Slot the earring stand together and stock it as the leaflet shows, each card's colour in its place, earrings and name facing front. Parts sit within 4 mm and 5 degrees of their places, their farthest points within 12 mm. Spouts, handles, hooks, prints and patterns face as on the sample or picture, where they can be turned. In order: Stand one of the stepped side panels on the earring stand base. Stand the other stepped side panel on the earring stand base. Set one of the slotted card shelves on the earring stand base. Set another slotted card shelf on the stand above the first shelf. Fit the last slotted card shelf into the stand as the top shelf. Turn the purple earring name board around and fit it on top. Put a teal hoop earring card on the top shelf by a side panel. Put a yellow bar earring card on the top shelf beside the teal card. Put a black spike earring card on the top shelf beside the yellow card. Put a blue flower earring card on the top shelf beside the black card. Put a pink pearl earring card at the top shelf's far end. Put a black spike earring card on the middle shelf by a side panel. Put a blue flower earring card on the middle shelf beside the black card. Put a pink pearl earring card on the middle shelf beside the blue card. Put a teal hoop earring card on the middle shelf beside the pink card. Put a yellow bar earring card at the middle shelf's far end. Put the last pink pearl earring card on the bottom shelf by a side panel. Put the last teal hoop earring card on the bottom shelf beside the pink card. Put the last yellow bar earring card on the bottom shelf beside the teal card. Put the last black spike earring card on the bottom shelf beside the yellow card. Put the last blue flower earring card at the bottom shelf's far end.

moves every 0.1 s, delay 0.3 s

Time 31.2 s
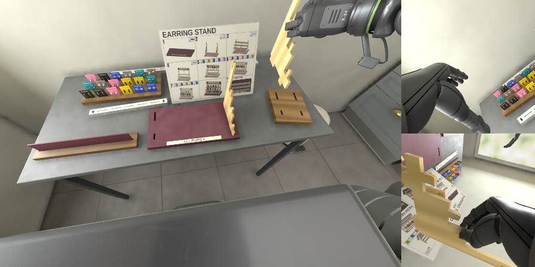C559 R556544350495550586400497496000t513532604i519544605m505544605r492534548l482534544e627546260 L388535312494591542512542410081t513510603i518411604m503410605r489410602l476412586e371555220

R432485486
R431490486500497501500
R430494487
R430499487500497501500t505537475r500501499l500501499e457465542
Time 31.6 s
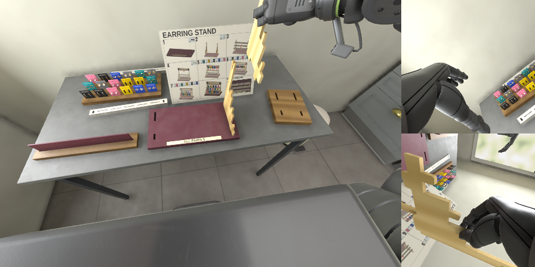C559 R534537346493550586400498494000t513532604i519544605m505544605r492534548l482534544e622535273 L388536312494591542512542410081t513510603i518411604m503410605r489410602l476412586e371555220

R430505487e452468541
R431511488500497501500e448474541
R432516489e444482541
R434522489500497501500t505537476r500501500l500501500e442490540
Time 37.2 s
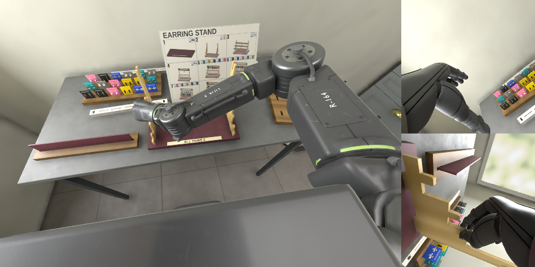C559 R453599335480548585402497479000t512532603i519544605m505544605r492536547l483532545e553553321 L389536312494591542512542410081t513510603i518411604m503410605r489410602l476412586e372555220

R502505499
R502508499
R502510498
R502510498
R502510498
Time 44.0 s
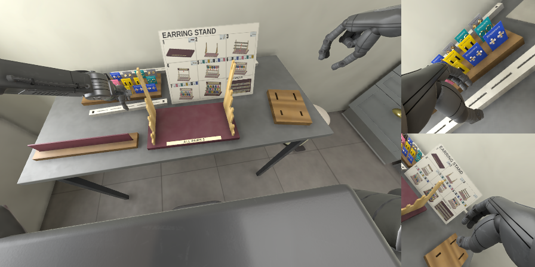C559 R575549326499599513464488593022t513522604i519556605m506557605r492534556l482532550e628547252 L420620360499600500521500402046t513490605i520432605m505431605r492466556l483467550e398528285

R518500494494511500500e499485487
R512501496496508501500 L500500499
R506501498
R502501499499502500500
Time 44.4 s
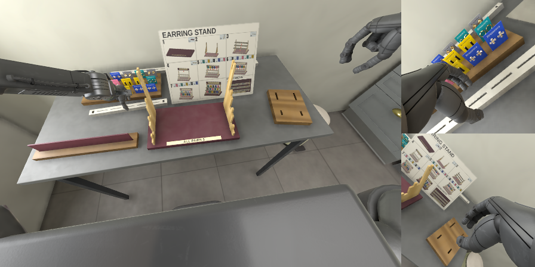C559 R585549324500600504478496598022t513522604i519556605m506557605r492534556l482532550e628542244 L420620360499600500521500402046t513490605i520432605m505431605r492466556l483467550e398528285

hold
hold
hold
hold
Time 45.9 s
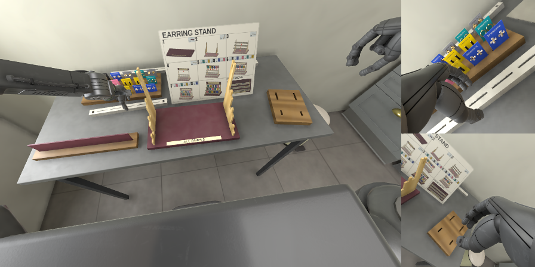C559 R588550323500600500485500599022t513522604i519556605m506557605r492534556l482532550e627539242 L420620360499600500521500402046t513490605i520432605m505431605r492466556l483467550e398528285

hold
hold
hold
Lt500495500i500505500m500505500
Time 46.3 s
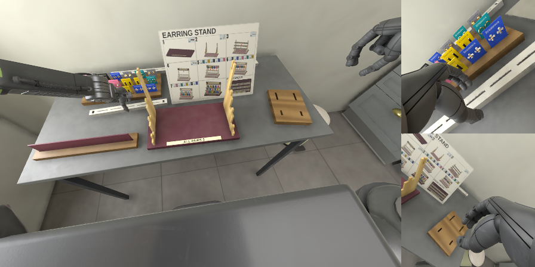C559 R588550323500600500485500599022t513522604i519556605m506557605r492534556l482532550e627539242 L420622360500600500521500402046t513490605i520432605m505431605r492466556l483467550e399528286

hold
Lt500495500i500505500m500505500
Lt500496500i500505500m500505500
Lt500496500i500505500m500505500
Lt500495500i500505500m500505500
Lt500495500i500505500m500505500
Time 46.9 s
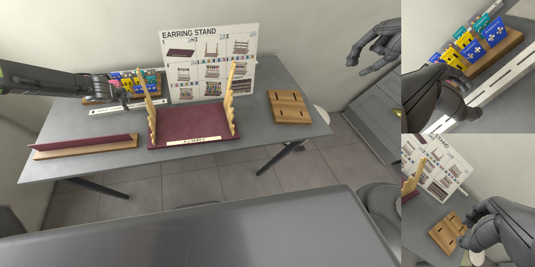C559 R588550323500600500485500599022t513522604i519556605m506557605r492534556l482532550e627539242 L420622360500600500521500402037t513486605i520436605m505436605r492466556l483467550e399528287

Lt500495500i500505500m500505500
Lt500495500i500505500m500505500
Lt500495500i500505500m500505500
Lt500495500i500505500m500505500
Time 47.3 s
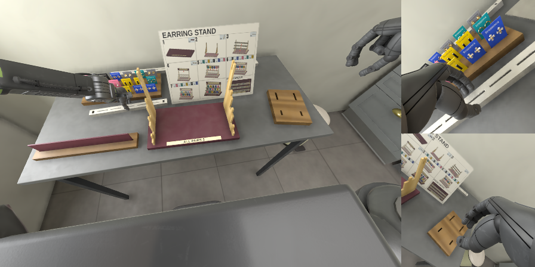C559 R588550323500600500485500599022t513522604i519556605m506557605r492534556l482532550e627539242 L420622360500600500521500402025t513480605i520443605m505443605r492466556l483467550e399528287

Lt500495500i500506500m500505500
Lt499494500i500506500m500505500
Lt499494500i500506500m500505500
Lt500494500i500506500m500506500
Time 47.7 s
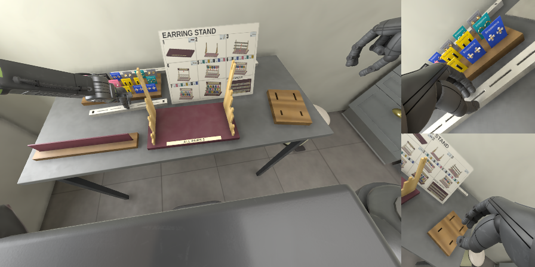C559 R588550323500600500485500599022t513522604i519556605m506557605r492534556l482532550e627539242 L420622360500600500521500402014t513475605i520448606m505448605r492466556l483467550e399528287

Lt500494500
Lt501491497i499505498m500504498r500500499
Lt502483494i498508497m499508496r500500497l500500498
Lt502484493
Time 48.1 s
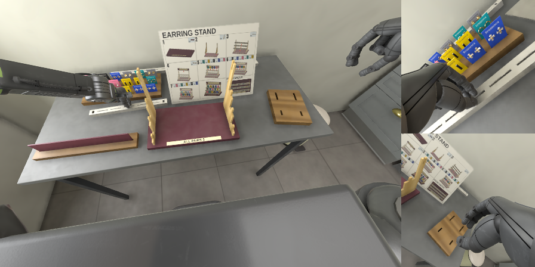C559 R588550323500600500485500599022t513522604i519556605m506557605r492534556l482532550e627539242 L420622360500600500521500402000t512467605i520456606m505455606r492466556l483467550e399528287

Lt501488495i498506497m500506497r500500497l501500498
Lt500498499i499501499m501501499r500500498l501500498
Li499502499r500500498l500500498
Lr500499498
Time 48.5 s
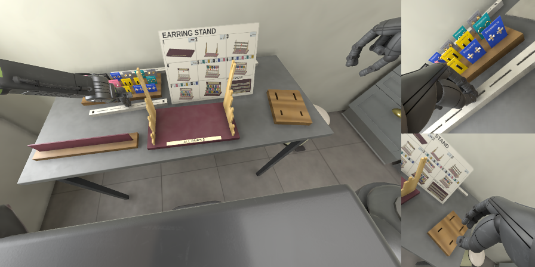C559 R588550323500600500485500599022t513522604i519556605m506557605r492534556l482532550e627539242 L420622360500600500521500402000t513462604i521458605m504459605r492466554l482467549e399528287

Lr500499499l500499499
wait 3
Ll501502500
hold
Lt500495498
hold
hold
Lt500496499m500503499
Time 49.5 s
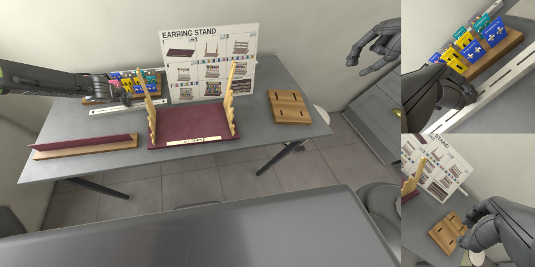C559 R588550323500600500485500599022t513522604i519556605m506557605r492534556l482532550e627539242 L420622360500600500521500402000t513464604i520458605m506458605r492466551l483468546e399528287

hold
hold
Lm499502499
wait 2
L498492495t500506500i500494500m500494500r500501505l500500503e495497494
L495483491t500511500i500489500m500488500e488495487
L491472483t500516500i500483501m500484500e482486477
L487463475t500518500i500482500m500482500e479478468
L483457466t500517500i499484500m500484500l500499501
L480454461t500511500
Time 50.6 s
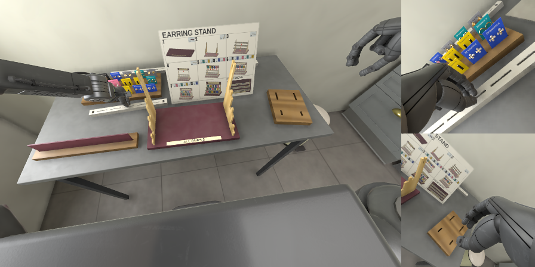C559 R588550323500600500485500599022t513522604i519556605m506557605r492534556l482532550e627539242 L419620359500600500521500402003t513468604i520453605m505453605r492467554l483468548e398527285

L478453458i500495500
L478453457
L479455457
L480457458
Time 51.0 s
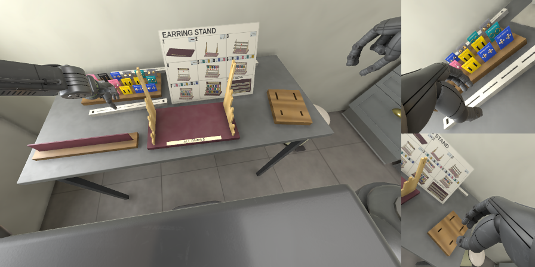C559 R588550323500600500485500599022t513522604i519556605m506557605r492534556l482532550e628539242 L415607350500600501521501402043t513488605i520433606m505433605r492467556l482468549e390519272

L482462463
L485468468
L488476476
L491482482
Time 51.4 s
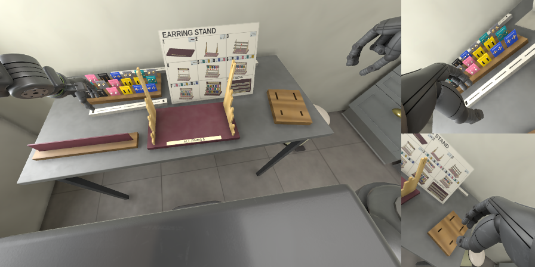C559 R588550323500600500485500599022t513522604i519556605m506557605r492534556l482532550e628539242 L407592337500600501521501402046t513490604i520431605m505431605r492467556l482467550e383513253

hold
R500499499 L497494494
L499498497
hold
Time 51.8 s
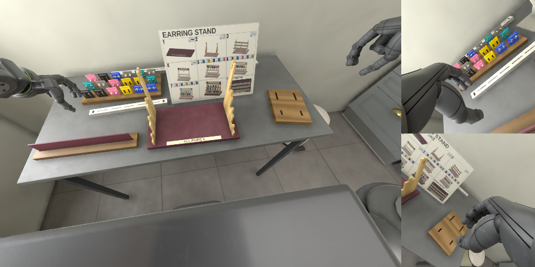C559 R588550323500600500485500599022t513522604i519556605m506557605r492534556l482532550e628539243 L403583328500600501521501402046t513490604i520431605m505431605r492467556l482467550e380513240

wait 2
L497499499500499500500
L490498497501497500500
L480497495502494500500
L469498492503491499500
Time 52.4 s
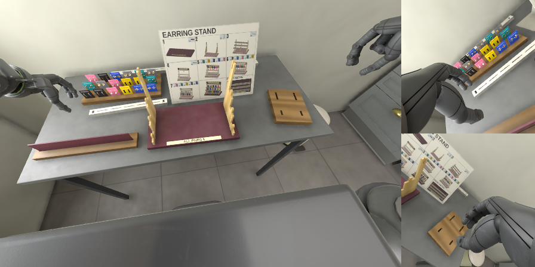C559 R588550323500600500485500599022t513522604i519556605m506557605r492534556l482532550e628539243 L402582327500600500521500402046t513490604i520431605m505431605r492467556l482467550e379513238

L461500489504488498500
L456504487504486496500
L455510486504485494500e487537473
L459518488503485493500e486547477
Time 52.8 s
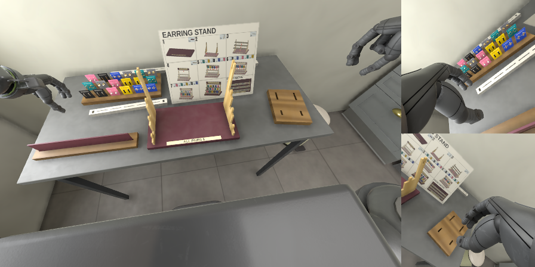C559 R588550323500600500485500599022t513522604i519556605m506557605r492534556l482532550e628539242 L398581326500600501525501403046t513490604i520431605m505431605r492467556l482467550e378515234

L468527492502487491500e486557483
L482534499501490490500e488562494
L498538509500494490500e490564507
L514539520499499491500e494564521
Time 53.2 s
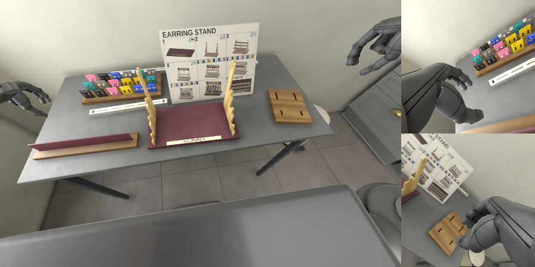C559 R588550323500600500485500599022t513522604i519556605m506557605r492534556l482532550e628539243 L383584322506600507542504409046t513490604i520431605m505431605r492467556l482467550e374526225

L529536530498504493500e498558534
L542529538497508496500e503548547
L551519544497511500500e507535557
L555508546498513504500e510522560
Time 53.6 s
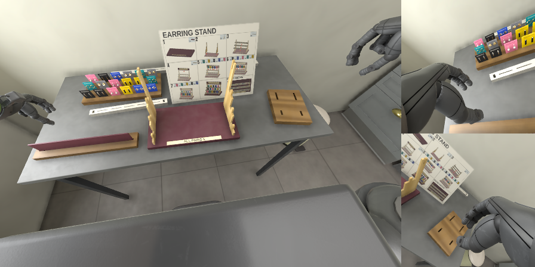C559 R588550323500600500485500599022t513522604i519556605m506557605r492534556l482532550e628539243 L379594323516598509549500413046t513490604i520431605m505431605r492467556l482467550e370546226

L555499544499514508500e513509561
L551492540499514510500e515500558
L544488535500513512500e515492551
L537486529500511512500e515489544
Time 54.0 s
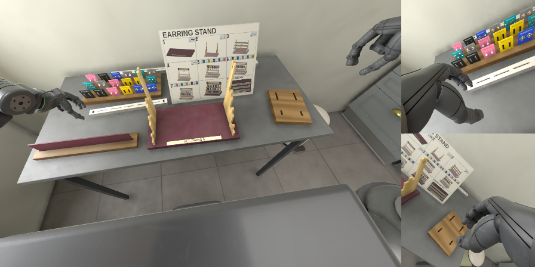C559 R588550323500600500485500599022t513522604i519556605m506557605r492534556l482532550e628539242 L395604337521598503540494409046t513490604i520431605m505431605r492467556l482467550e372560242

L528486523501509511500e513487535
L521488516501506509500e510488525
L512491509501504506500
L506495504
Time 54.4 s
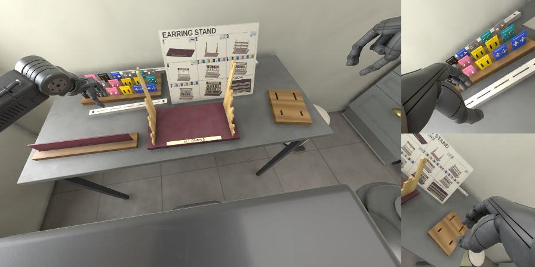C559 R588550323500600500485500599022t513522604i519556605m506557605r492534556l482532550e628539242 L409601349508600500526497404046t513490604i520431605m505431605r492467556l482467550e377559259

hold
hold
hold
L502503502
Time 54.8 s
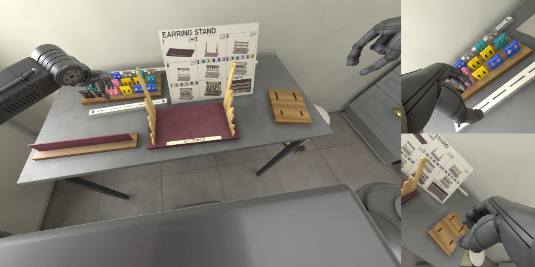C559 R588550323500600500485500599022t513522604i519556605m506557605r492534556l482532550e627539242 L415598354500600500521500402046t513490604i520431605m505431605r492467556l482467550e379556266

L505509506
L509524510
L511538513
L511545513
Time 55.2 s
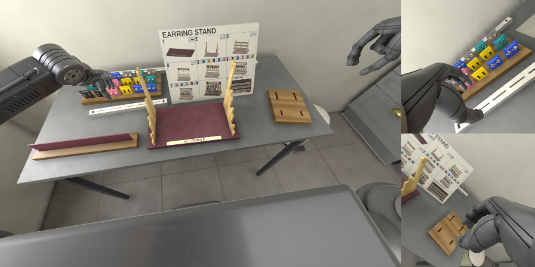C559 R588550323500600500485500599022t513522604i519556605m506557605r492534556l482532550e628539242 L415599354500600500521500402046t513490604i520431605m505431605r492467556l482467550e380556266

L510544511
L507537507
L504528503
L502517501
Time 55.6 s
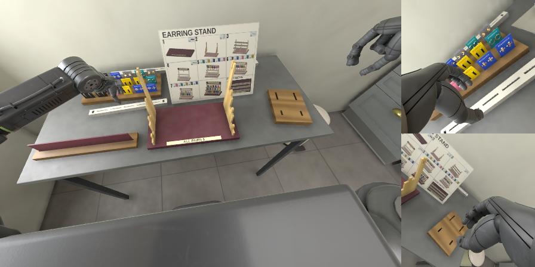C559 R588550323500600500485500599022t513522604i519556605m506557605r492534556l482532550e628539242 L419610359500600500521500402046t513490604i520431605m505431605r492467556l482467550e383561270

hold
hold
hold
hold
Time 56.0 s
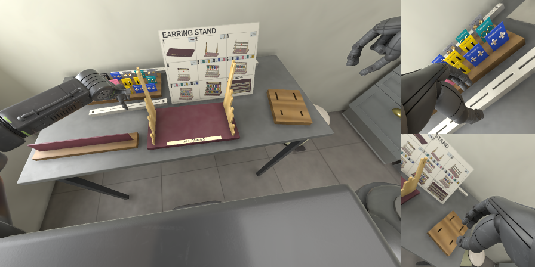C559 R588550323500600500485500599022t513522604i519556605m506557605r492534556l482532550e628539242 L420619360500600500521500402046t513490604i520431605m505431605r492467556l482467550e385565273

L500505499
L500511499e501501501
L500516498
L500516498
L500511498
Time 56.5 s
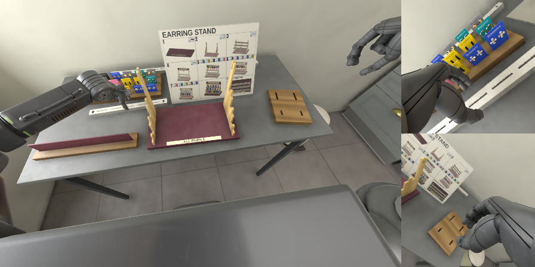C559 R588550323500600500485500599022t513522604i519556605m506557605r492534556l482532550e627539242 L420620360500600500521500402046t513490604i520431605m505431605r492467556l482467550e386566273

hold
hold
hold
hold
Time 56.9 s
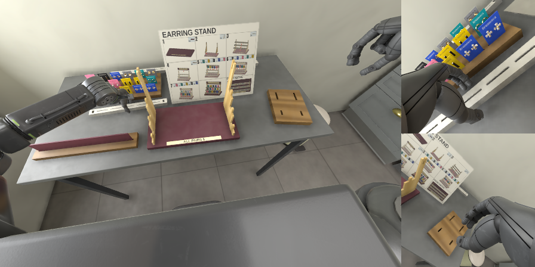C559 R588550323500600500485500599022t513522604i519556605m506557605r492534556l482532550e628539242 L420625360500600500521500402046t513490604i520431605m505431605r492467556l482467550e386567273

Lt500494500i500505500m500505500
hold
Lt500494500i500505500m500505500
Lt500496500i500506500m500505500
Lt500496500i500506500m500504500
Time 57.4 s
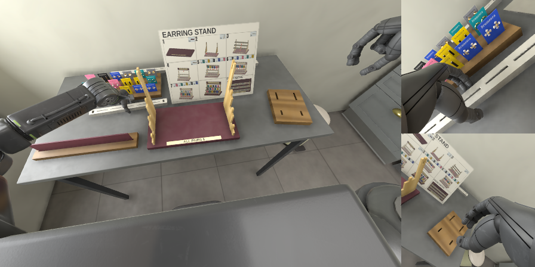C559 R588550323500600500485500599022t513522604i519556605m506557605r492534556l482532550e628539242 L420625360500600500521500402044t513489605i520432606m505432605r492467556l482467550e386567273

Lt500496500i500506500m500504500
Lt500496500i500506500m500504500
Lt500496500i500506500m500504500
Lt500501500i500501500m500504501
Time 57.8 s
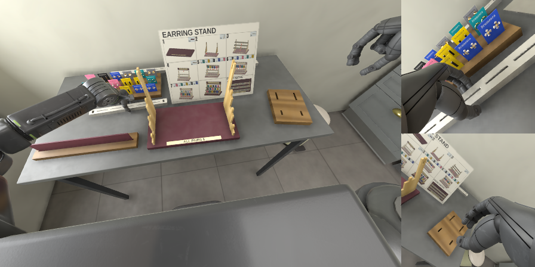C559 R588550323500600500485500599022t513522604i519556605m506557605r492534556l482532550e628539242 L420625360500600500521500402029t513482605i520441606m505440605r492467556l482467550e386567273

Lm500505500
Lt500491498i499507498m500502499
Lt502477493i498513496m500507496r500500498l500499499
Lt503467487i498517494m500512494l500500498
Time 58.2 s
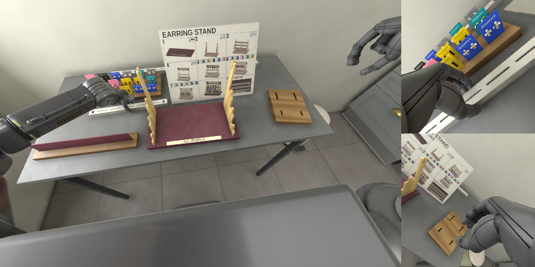C559 R588550323500600500485500599022t513522604i519556605m506557605r492534556l482532550e628539242 L420625360500600500521500402025t513481605i521444606m505443606r492467556l482467550e386567273

Lt504466486i497518494m499513494r500500497
Lt504468487l501500498
Li497518493m499514494r500500498l501499498
Lr500500498
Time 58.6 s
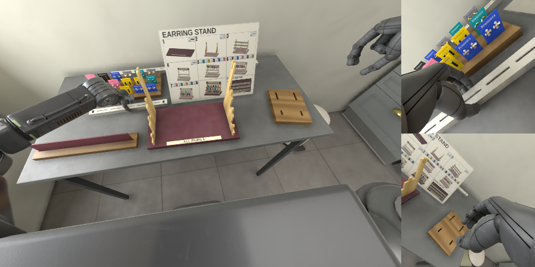C559 R588550323500600500485500599022t513522604i519556605m506557605r492534556l482532550e628539242 L420625360500600500521500402022t513479604i521445606m505444605r492467554l482467549e386567273

Lr500500498l500500498
hold
Lm500513494r500500498l500500498
Ll501501500
hold
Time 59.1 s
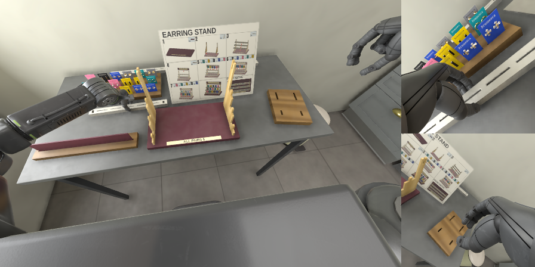C559 R588550323500600500485500599022t513522604i519556605m506557605r492534556l482532550e628539242 L420625360500600500521500402021t512479604i521445606m505445605r492467551l483466546e386567273

Ll501501501
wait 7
L500491499
L500481500
L500467500
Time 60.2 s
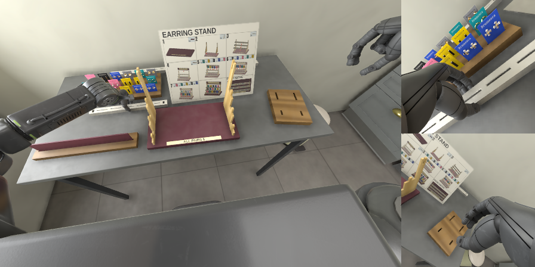C559 R588550323500600500485500599022t513522604i519556605m506557605r492534556l482532550e628539242 L420625360500600500521500402021t512479604i521446606m506445605r492467549l483468545e386567273

L501455500
L502443500
L504434501e498475504
L507429502e501471508
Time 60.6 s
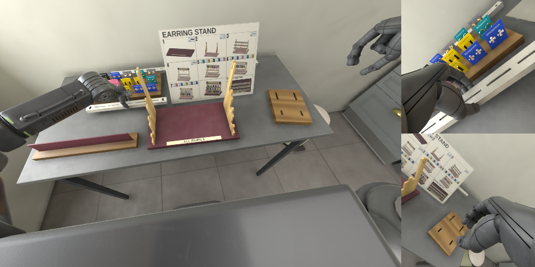C559 R588550323500600500485500599022t513522604i519556605m506557605r492534556l482532550e628539242 L420619360500600500521500402021t512479604i521446606m506445605r492467549l483468545e386565273

L510428502e503466510
Re500500501 L513429503e506458512
L516429502500500501500e508450511
L521431501e512444511
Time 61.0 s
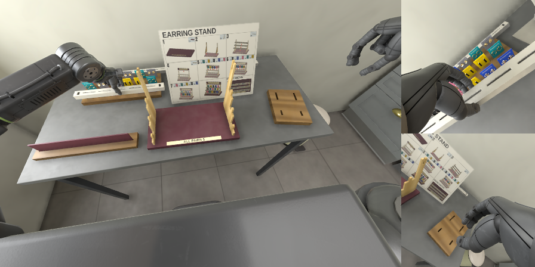C559 R588550323500600500485500599022t513522604i519556605m506557605r492534556l482532550e628539242 L421601361500600500521500402021t512479604i521446605m506445605r492467549l483468545e385558274

L526433497e516442510
L535439491e519441507
L542448483e521443504
L549463473e521445499
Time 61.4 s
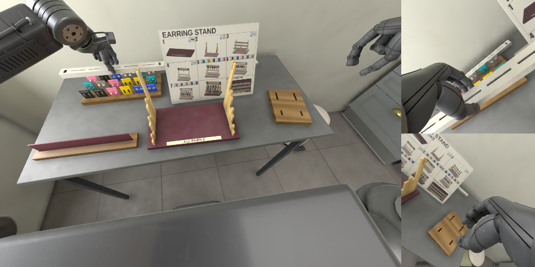C559 R588550323500600500485500599022t513522604i519556605m506557605r492534556l482532550e628539242 L428575362499600500521500402021t512479604i521446605m506445605r492467549l483468545e387543277

L553477465e522448496
L554492459499501500500e523451494
L554504456e527453494
L553514455499501500500e532455494
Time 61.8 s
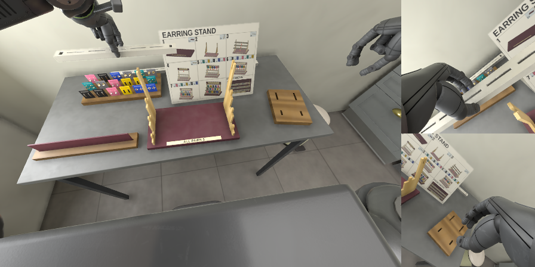C559 R588550323500600500485500599022t513522604i519556605m506557605r492534556l482532550e627539242 L440560358499600500521501402021t512479604i521446605m506445605r492467549l483468545e393524279

L553521456e535461499
L551527458499501499500e535473506
L550532460
L548538464500501499500
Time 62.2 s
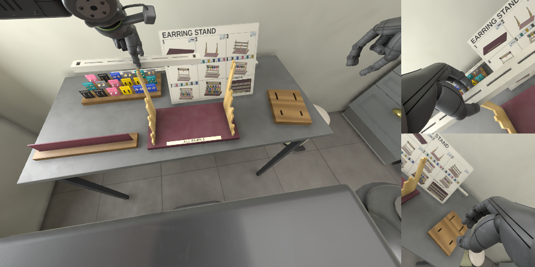C559 R588550323500600500485500599022t513522604i519556605m506557605r492534556l482532550e627539242 L458560344499600500520501402021t512479604i521446605m506445605r492467549l483468545e401508277

L546542467500502499500
L543548471
L539553475e545515532
L532558480500501499500e544522532
